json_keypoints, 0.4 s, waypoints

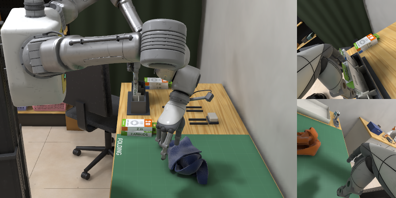R 446 -338 1014, -1 0 -100, -72 -70 1, 53, tips 11 4 134, 16 99 135, 7 47 80, -11 44 71. L 480 384 970, 7 6 -100, -13 -99 -7, 55, tips 11 -2 134, 17 -99 135, 7 -47 74, -11 -44 65. Base. Camera 143 -1241 1636, 22 88 -43, 97 -23 2
{"right": {"points": [446.7, -337.7, 1133.5, 472.1, -312.8, 1013.2, 419.8, -363.6, 1013.8], "thumb": [10.9, 3.8, 134.2], "index": [16.2, 98.8, 135.3], "middle": [6.6, 47.0, 80.2], "ring": [-11.0, 43.8, 71.0]}, "left": {"points": [471.1, 376.8, 1089.6, 474.7, 346.9, 967.6, 484.4, 421.0, 972.7], "thumb": [10.6, -1.9, 133.6], "index": [17.0, -98.5, 135.3], "middle": [7.0, -47.2, 73.8], "ring": [-10.5, -44.2, 65.3]}, "base": [0.0, 0.0, 0.000]}

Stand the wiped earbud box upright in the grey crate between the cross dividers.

{"right": {"points": [446.3, -337.3, 1133.9, 471.3, -312.6, 1013.7, 419.7, -362.8, 1014.2], "thumb": [10.7, 3.8, 134.1], "index": [16.2, 98.2, 135.3], "middle": [6.6, 47.1, 80.4], "ring": [-11.0, 43.8, 71.1]}, "left": {"points": [470.5, 377.5, 1084.4, 475.1, 354.6, 962.8, 482.9, 414.6, 966.9], "thumb": [10.6, -6.0, 134.0], "index": [17.0, -94.5, 135.3], "middle": [7.0, -47.2, 73.2], "ring": [-10.5, -43.9, 65.8]}, "base": [0.2, 0.3, 0.001]}
